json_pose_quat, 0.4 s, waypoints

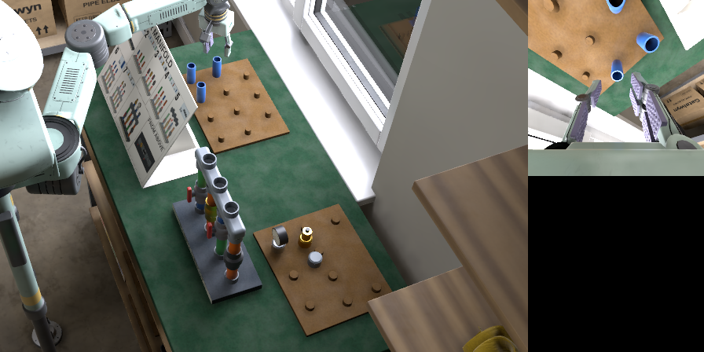R 778 401 868, 11 11 -99, -69 72 0, 48. Base. Camera 121 -1113 2431, 30 53 -79, 91 -40 8
{"arm": {"position": [0.778, 0.401, 0.868], "rotation": [0.075, -0.370, 0.925, 0.032], "gripper": 0.048}, "base": [0.000, 0.000, 0.000]}

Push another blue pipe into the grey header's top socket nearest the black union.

{"arm": {"position": [0.781, 0.408, 0.859], "rotation": [0.080, -0.370, 0.925, 0.034]}}
